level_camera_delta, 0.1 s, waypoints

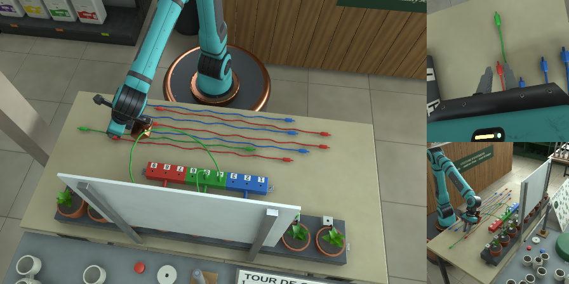R -371 963 583, -49 87 7, 15 0 99, 24. Camera 1023, -2 87 48, 100 2 0

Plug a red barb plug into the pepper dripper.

R502521497500500500500
